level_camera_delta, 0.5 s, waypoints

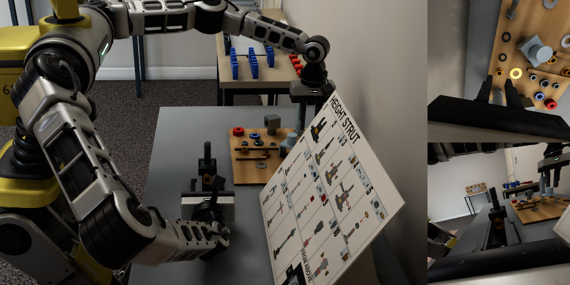R -15 612 982, -2 0 100, 100 0 2, 24. L 255 601 1253, 0 100 0, -100 0 -2, 28. Base. Camera 669, 0 46 89, 100 0 0

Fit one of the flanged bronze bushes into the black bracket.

R500500504500500500476 L499503498500500500500 B500500500
